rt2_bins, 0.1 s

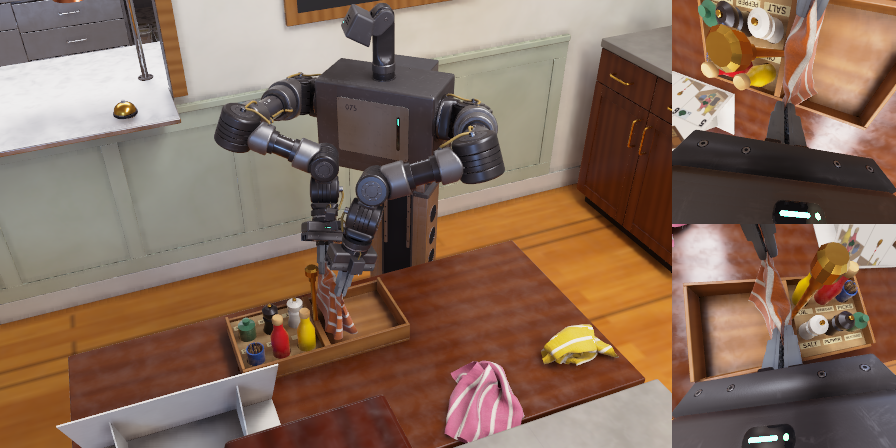R 514 27 162, 62 26 -74, 67 -67 32, 3. L 591 112 182, 22 -22 -95, -67 67 -31, 3. Base. Camera 1725 701 1272, -73 -38 -57, -43 90 -4

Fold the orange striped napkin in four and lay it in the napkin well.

0 129 127 126 125 127 128 247 129 128 126 127 125 128 247 128 128 128
